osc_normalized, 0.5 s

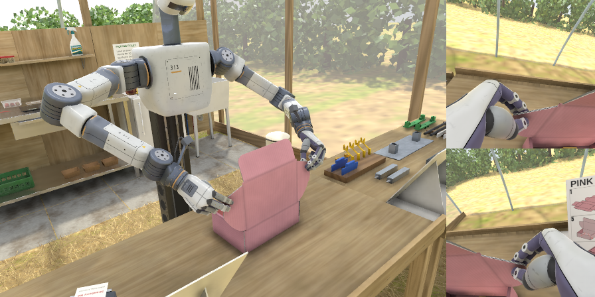R 626 -186 202, 14 73 -67, 98 -19 1, 0, tips 15 38 124, 24 51 125, 6 53 126, -10 42 56, -22 41 51. L 613 164 202, 19 -72 -67, -97 -26 0, 0, tips 14 -41 124, 23 -53 125, 6 -55 125, -10 -42 56, -22 -41 51. Base. Camera 1262 -624 669, -77 53 -36, 59 81 -7

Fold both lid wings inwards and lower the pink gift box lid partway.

[-0.108, 0.039, -0.001, 0.005, 0.006, -0.561, 1.00, 0.000, 0.000, 0.000, 0.000, 0.000, 0.000, -0.003, -0.006, -0.003, -0.006, 0.005, 0.001, 0.000, 0.000, 0.000, -0.103, -0.042, 0.002, 0.002, 0.001, 0.560, 1.00, 0.000, 0.000, 0.000, 0.006, -0.005, -0.001, -0.004, 0.008, -0.003, 0.000, 0.000, 0.000, -0.003, -0.006, -0.007, 0.000, 0.000, 0.000]
